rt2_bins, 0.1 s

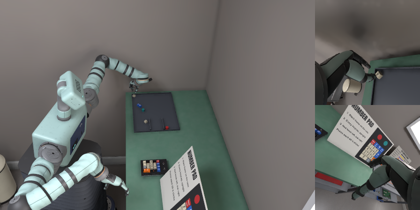R 420 -281 224, 0 0 -100, 100 0 0, 81, tips 13 -10 103, 18 89 104, 3 90 105. L 235 660 55, -5 3 -100, 85 -52 -6, 11, tips 12 -23 105, 13 -56 106, 5 -37 62. Camera 722 -985 1331, -14 76 -63, 98 21 3

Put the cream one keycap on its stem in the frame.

0 128 128 128 128 128 128 0 128 128 128 128 128 128 128 128 128 128 128 125 128 128 130 223 128 128 128 128 128 128 128 128 128
